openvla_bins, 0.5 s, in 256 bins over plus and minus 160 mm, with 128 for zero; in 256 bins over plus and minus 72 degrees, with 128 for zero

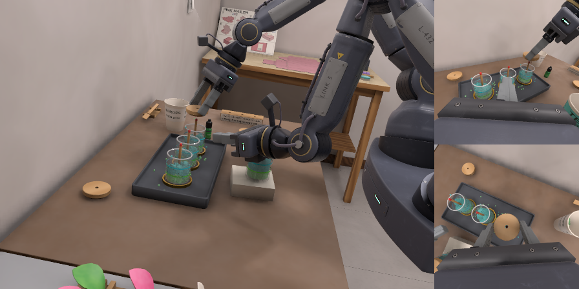R -48 -100 1038, -55 82 16, -36 -40 84, 58. L 4 -16 907, -78 -7 62, 61 -23 75, 0. Base. Camera 462, 12 -91 -39

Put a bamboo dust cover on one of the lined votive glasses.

126 140 132 128 128 128 121 128 128 128 128 128 128 0 128 128 128
